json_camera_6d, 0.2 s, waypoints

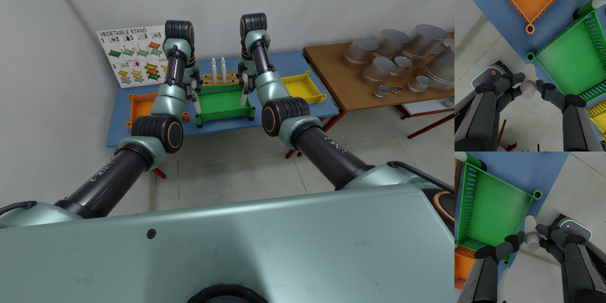R 81 -287 690, 0 45 89, 62 70 -35, 13, tips 0 -15 144, 12 16 146, -12 15 145. L -142 -246 667, 0 45 89, 53 -75 38, 13, tips 0 15 144, 12 -16 146, -12 -14 145. Base. Camera 724, 0 -45 -89
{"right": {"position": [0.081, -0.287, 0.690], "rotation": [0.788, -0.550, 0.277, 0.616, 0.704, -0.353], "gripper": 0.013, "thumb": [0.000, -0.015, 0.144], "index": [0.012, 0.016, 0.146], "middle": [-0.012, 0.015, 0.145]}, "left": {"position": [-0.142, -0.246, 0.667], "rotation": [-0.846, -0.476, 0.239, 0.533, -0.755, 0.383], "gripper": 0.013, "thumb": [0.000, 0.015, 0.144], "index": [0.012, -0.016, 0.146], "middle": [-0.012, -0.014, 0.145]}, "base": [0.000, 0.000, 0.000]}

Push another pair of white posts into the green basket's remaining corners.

{"right": {"position": [0.118, -0.287, 0.699], "rotation": [0.804, -0.531, 0.269, 0.595, 0.718, -0.361], "gripper": 0.000, "thumb": [0.000, 0.011, 0.130], "index": [0.012, -0.009, 0.134], "middle": [-0.012, -0.007, 0.135]}, "left": {"position": [-0.142, -0.243, 0.677], "rotation": [-0.848, -0.474, 0.237, 0.530, -0.757, 0.382], "gripper": 0.000, "thumb": [0.000, -0.012, 0.129], "index": [0.012, 0.009, 0.134], "middle": [-0.012, 0.007, 0.136]}, "base": [0.000, 0.000, 0.000]}
